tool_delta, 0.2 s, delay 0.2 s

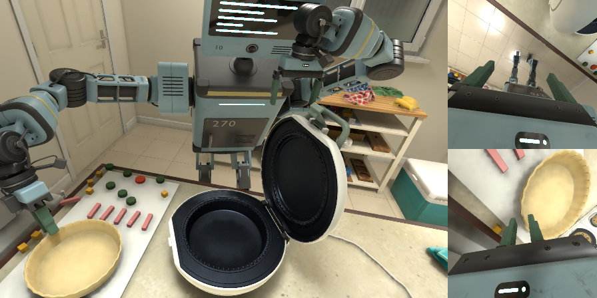R -383 513 394, 31 93 -20, 79 -37 -48, 24. L 220 261 679, 0 100 0, -99 0 -15, 110. Base. Camera 571, 4 55 84, 100 -7 0

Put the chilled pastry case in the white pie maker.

R501500527 L500500500
